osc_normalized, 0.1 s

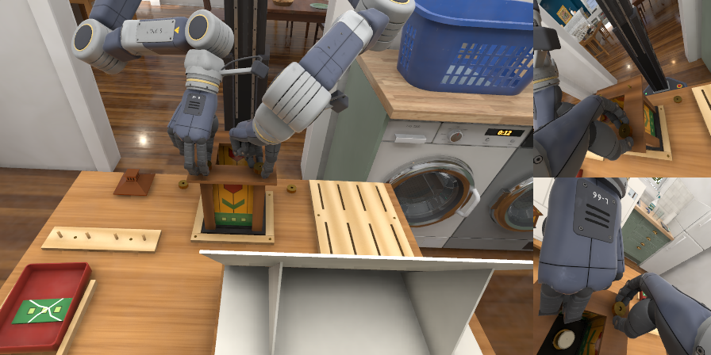R 503 -53 187, 0 0 -100, 98 -21 0, 23, tips 12 28 124, 24 65 125, 6 66 124, -10 43 56, -22 42 51. L 505 57 187, 0 0 -100, 89 46 0, 22, tips 16 -28 124, 24 -65 125, 6 -65 125, -10 -43 56, -22 -41 51. Base. Camera 973 46 577, -74 4 -67, 0 100 6

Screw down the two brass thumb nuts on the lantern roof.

[-0.002, 0.002, 0.001, 0.005, 0.000, 0.331, 0.41, 0.000, 0.000, 0.000, 0.000, 0.000, 0.000, 0.000, 0.000, 0.000, 0.001, 0.001, 0.006, 0.000, 0.000, 0.000, 0.000, 0.000, 0.004, 0.002, -0.007, 0.324, 0.42, 0.000, 0.000, 0.000, 0.000, 0.000, 0.000, 0.000, 0.000, 0.000, 0.000, 0.000, 0.000, 0.000, 0.000, 0.000, 0.000, 0.000, 0.000]
